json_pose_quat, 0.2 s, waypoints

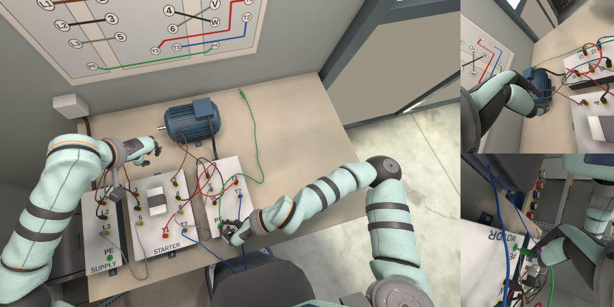R 341 63 101, 52 49 -70, -71 71 -3, 1, tips 14 30 105, 13 49 106, 5 38 53. L 549 200 227, 0 0 -100, -54 84 0, 10, tips 13 -23 104, 13 -55 106, 6 -37 62. Base. Camera 331 86 781, 30 -14 -94, -27 -96 6
{"right": {"position": [0.341, 0.063, 0.101], "rotation": [0.366, -0.357, 0.849, 0.137], "gripper": 0.001, "thumb": [0.014, 0.030, 0.105], "index": [0.013, 0.049, 0.106], "middle": [0.005, 0.038, 0.053]}, "left": {"position": [0.549, 0.200, 0.227], "rotation": [0.001, 0.279, -0.960, 0.001], "gripper": 0.010, "thumb": [0.013, -0.023, 0.104], "index": [0.013, -0.055, 0.106], "middle": [0.006, -0.037, 0.062]}, "base": [0.000, 0.000, 0.000]}

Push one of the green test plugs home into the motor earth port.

{"right": {"position": [0.342, 0.067, 0.097], "rotation": [0.367, -0.356, 0.848, 0.139], "gripper": 0.000, "thumb": [0.015, 0.046, 0.099], "index": [0.016, 0.032, 0.099]}, "left": {"gripper": 0.011, "index": [0.013, -0.055, 0.105]}, "base": [0.000, 0.001, 0.000]}
